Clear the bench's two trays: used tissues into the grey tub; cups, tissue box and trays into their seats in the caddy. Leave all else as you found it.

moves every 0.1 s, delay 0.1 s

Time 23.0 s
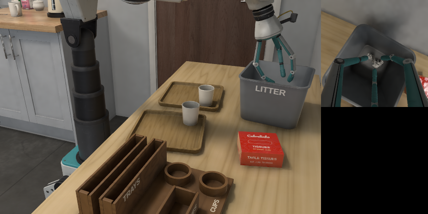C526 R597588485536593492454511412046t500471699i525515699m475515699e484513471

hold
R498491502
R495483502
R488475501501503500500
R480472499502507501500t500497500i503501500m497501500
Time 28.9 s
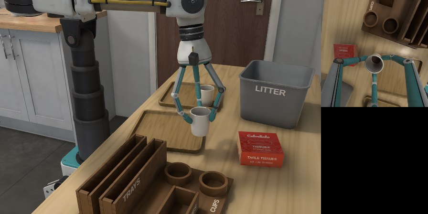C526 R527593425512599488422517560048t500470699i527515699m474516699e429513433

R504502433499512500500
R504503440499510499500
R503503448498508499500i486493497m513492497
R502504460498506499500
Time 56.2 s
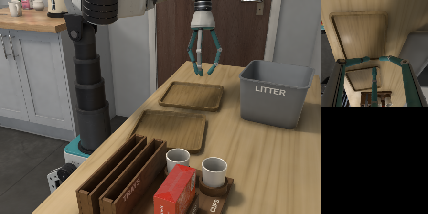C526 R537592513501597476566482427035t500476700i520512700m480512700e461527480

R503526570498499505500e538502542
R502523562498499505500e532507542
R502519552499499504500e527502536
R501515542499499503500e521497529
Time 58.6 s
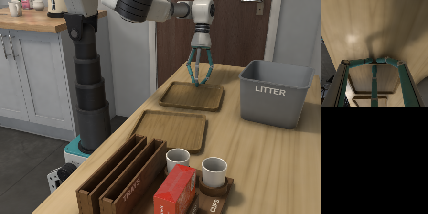C526 R538617549492596472570485430013t500487700i511506700m488507700e480532505

R500499502t500505500i495497500
Rt500505500i495497500
Rt500505500i495497500
Rt500502499i497499499m504498499
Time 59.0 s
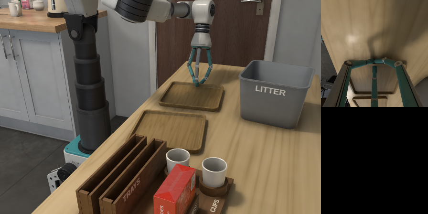C526 R538617549492596472570485430006t500493700i506503700m487508700e480532506

Rt500506497i491495495m510494496
Rt500511495i485492492m517490493
hold
Rt500509497i488494495m513492495
R499494501502500500500t500508497
R499485499506500498500
R498473496512501496500
R497463493518502495500e476487458
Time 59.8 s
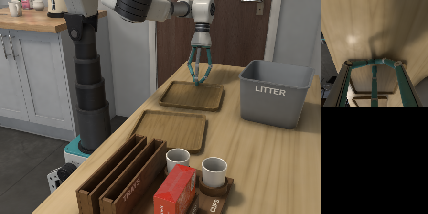C526 R538616549493596475570487430003t500494699i504502699m488507699e479531504

R497454492523503493500t500510496i486493494m515492494e468486451
R497446491528503491500t500511496i485492493m517491494e458486446
R496441491531505489500t500512495i483491492m518489492
R496441491533506488500
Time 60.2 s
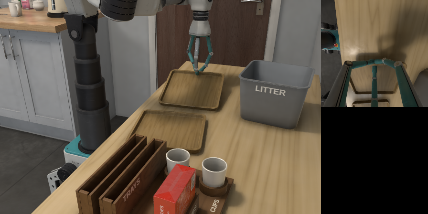C526 R538602548501600501567500426003t500495699i504502699m489507699e468527487

R495445491533508488500
R496451492533509487500
R496456493532510486500
R495462495531512485500
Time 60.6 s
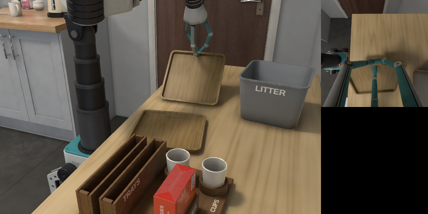C526 R538581547518590540562521425003t500495698i504502699m489507699e447526470

R495467495530513484500
R495473494528515483500
R496478489525516483500e437504487
R496482481520519485500
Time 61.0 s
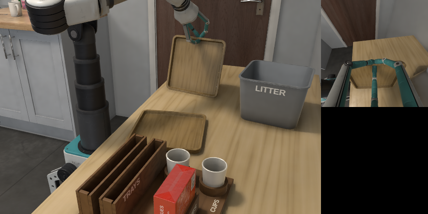C526 R538568546541564564556538426003t500495698i504502699m488507700e424530462

R497484470515521487500m519490492
R497487459511523490500
R498488449507524492500
R498489440504525495500
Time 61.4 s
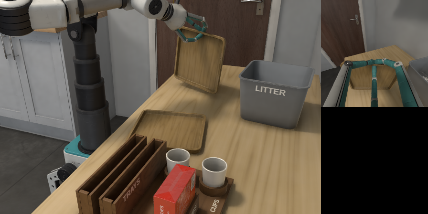C526 R538561536567542562544545422002t500496698i504503699m488506700e404529459

R499489435502527497500
R499489432500527498500
R499489431500527498500
R500487429500527498500e476520512
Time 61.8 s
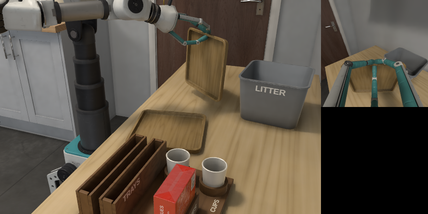C526 R539557511585537539519546414002t500496698i504502699m488507700e390528460

R500485429500526498500e482532517
R500482428500525499500e489537519
R499479428500523499500e495534517
R498475429500521499500e501526513
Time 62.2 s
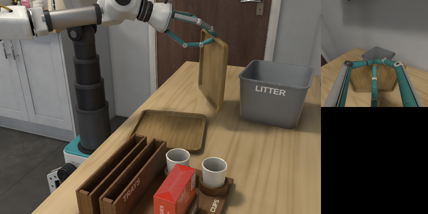C526 R540552483593535511493546412002t500496698i504502699m488507700e383537464

R497473430499519499500e506520509
R496470431499518499500e509510504
R494471432500517500500
R492472433500516500500e510504500
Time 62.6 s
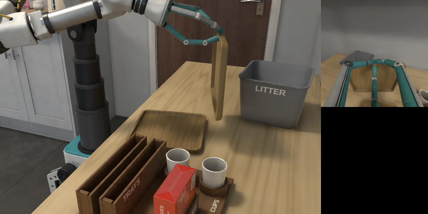C526 R540543456593534489473546416002t500496698i504502699m488507700e384544468

R485477436500514500500e506505501
R477483441500512499500e495501501
R467490445499510499500e480492500
R457496449499508499500e468489502
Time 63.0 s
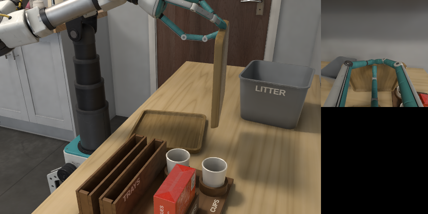C526 R535535431590534473459547422002t500496698i504502699m488507700e386545467

R449502452499507500500e462489505
R442507455500505500500
R439510457500504500500
R438511458500503500500
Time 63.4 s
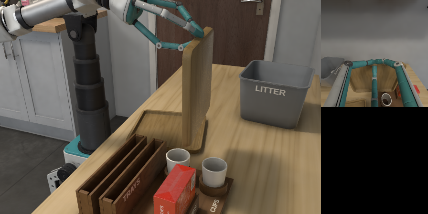C526 R518536412588534465452547426002t500496698i504502699m488507700e373541469

R441510461499503500500
R447508465499503500500e473497512
R456507471e479496509
R465504478500502500500e485495506
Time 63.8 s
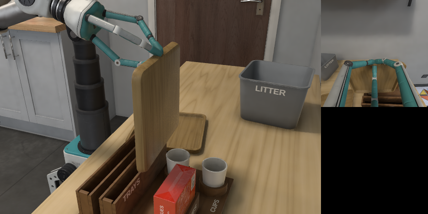C526 R495541395586533462450547427002t500496698i504502699m488507700e359541475

R475503485
R486500493
hold
hold
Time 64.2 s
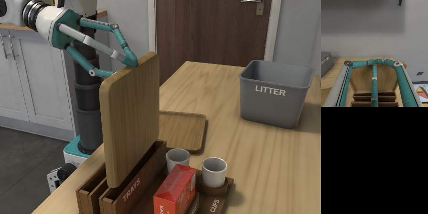C526 R487543389586533461449547428002t500496698i504502699m488507700e356540477

R500498502
hold
hold
hold
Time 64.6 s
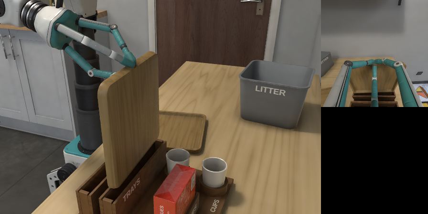C526 R486543389586533461449547428002t500496698i504502699m488507700e356540477

hold
R500497503
hold
hold
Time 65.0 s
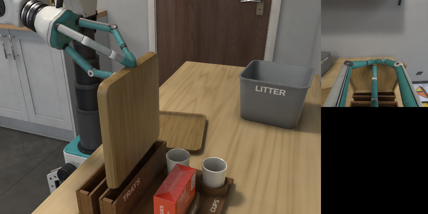C526 R486543389586533461449547428002t500496698i504502699m488507700e356540477

R500498502
hold
hold
R499499503500501500500
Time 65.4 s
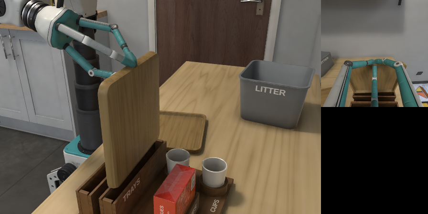C526 R487543389586533461449547428002t500496698i504502699m488507700e356540477

R499500503
R499503504499502500500
R499506504499503500500
R498511504
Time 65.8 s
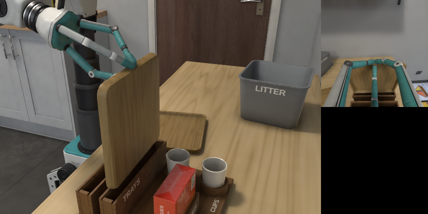C526 R486544389585534459448547429002t500496698i504502699m488507700e356541477

R499514503
R499520502
R499523502
R499526502
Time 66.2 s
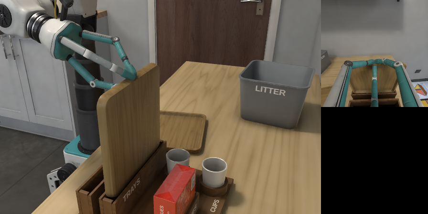C526 R486550390584533458446547430002t500496698i504502699m488507700e357545479

R499526502e499505504
R500523502e499503503
R500519502e500502502
R499513502e500502501
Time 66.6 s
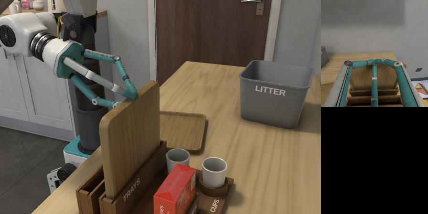C526 R486560390584533458446547430002t500496698i504502699m488507700e357548481

R499507502
R499502502
hold
hold
R500500502t500506498i491495496m510494496
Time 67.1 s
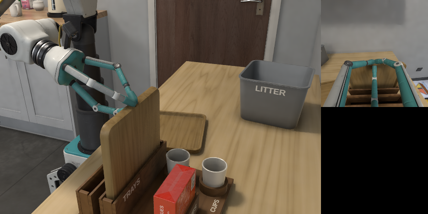C526 R486563390584533458447547430002t500495698i504502699m489507699e357549482

R500500502501501500500t500501500i499500500m501499500
Rt500499500i501501500m499500500
Rt500499500i501501500m499501500
R499500503t500498500i501501500m498501500
R497499503499499500500t500498500i501502500m498502500
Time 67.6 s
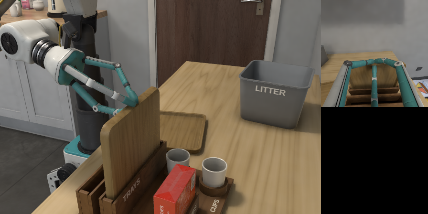C526 R486563390584533457446547430006t500493699i506503700m487507700e357550482

R493499505t500491500i510507500m494504500
R489498508t500485500i514510499m492505499
R486499514500500502500t500485500m495503499
R487500520501500503500t500496501i503501500m501500500
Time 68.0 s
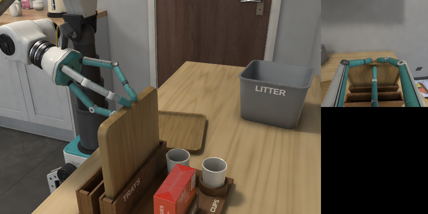C526 R484563391584533458446547430025t500483699i515509699m481511700e355550484

R491505528501500506500t500499501i501500501m499500501e488503512
R498510536502500508500m500500501e492505511
R508516544503500512500m499500500e498506507
R517520550504499515500
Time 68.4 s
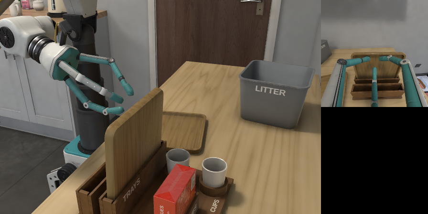C526 R480567401581541458443544431034t500477700i520511700m479512700e351553489

R525525555506499519500
R529527558507498523500e520489475
R531529560509498526500e529474460
R530528557509497528500
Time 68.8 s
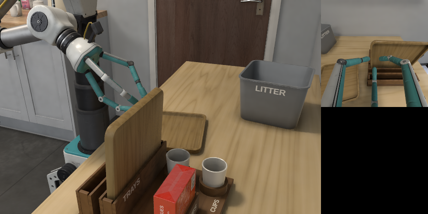C526 R487576419572559462435535432034t500477700i520511700m479512700e355553486

R525523545508497526500
R520517532507497521500e540457458
R517513524507498518500e538459465
R515513520507499516500e540475475
